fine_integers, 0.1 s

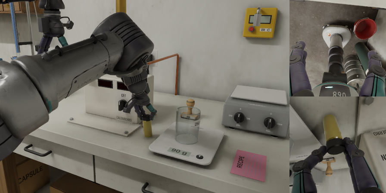R 516 -144 890, 48 0 -88, 10 99 5, 21, tips 0 -20 96, 8 13 104, -8 12 104. L 326 9 1072, 0 0 -100, 0 -100 0, 83, tips 0 50 96, 8 -49 97, -8 -49 97. Camera -114 -459 1169, 85 43 -29, 46 -89 1
51568,-14396,89003,1550,26420,379,2099,0,-1980,9572,760,1312,10365,-760,1187,10368,32609,885,107229,-31415,5,9,8320,0,5004,9598,760,-4933,9671,-760,-4933,9671

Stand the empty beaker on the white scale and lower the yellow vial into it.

51517,-14454,91961,1554,26413,380,609,0,-1294,9407,960,710,10264,-960,592,10265,32605,883,107231,-31415,6,3,8320,0,5004,9598,760,-4933,9671,-760,-4933,9671
